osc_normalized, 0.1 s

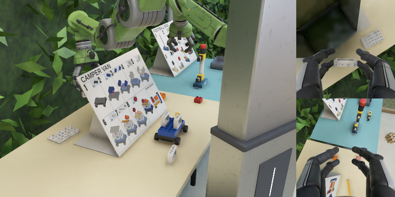R 500 -234 260, 40 -41 -82, -71 -71 0, 32, tips 18 -24 147, 18 24 147, -18 24 147, -18 -24 146. L 547 187 147, -30 3 -95, 10 99 0, 51, tips 18 34 146, 18 -34 146, -18 -37 147, -18 37 147. Base. Camera -573 688 629, 75 -52 -40, -57 -82 0

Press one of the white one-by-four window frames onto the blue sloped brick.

[0.000, 0.000, 0.000, 0.000, 0.000, 0.000, 0.50, 0.000, 0.000, 0.000, 0.000, 0.000, 0.000, 0.000, 0.000, 0.000, 0.000, 0.000, 0.000, 0.015, -0.006, 0.061, 0.001, -0.012, -0.112, 0.18, 0.000, 0.000, 0.000, 0.000, 0.000, 0.000, 0.000, 0.007, -0.001, 0.000, -0.007, -0.001, 0.000, 0.000, 0.000]
